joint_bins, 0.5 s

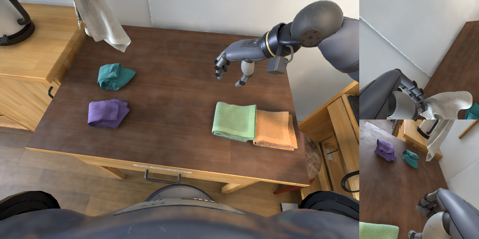R joints 62 57 -58 124 78 -68 7, 454 -144 957, -1 0 -100, 57 82 0, 40, tips 15 20 124, 21 74 125, 4 75 125, -12 75 122, -28 77 110. L joints 116 43 -99 64 112 -70 -13, 663 270 1160, 0 0 -100, -83 56 0, 4, tips 15 -37 125, 22 -53 126, 4 -57 124, -12 -50 121, -28 -51 110. Torso joints 655. Base. Head 0 62. Camera 115 0 1347, 47 0 -88, 0 -100 0

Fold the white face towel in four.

128 128 128 128 128 128 128 106 128 128 128 128 128 128 128 128 128 128 128 128 128 128 128 143 127 125 167 129 130 157 0 128 128 128 128 128 128 128 128 128 128 128 128 128 128 128 128 128 128 128 128 128
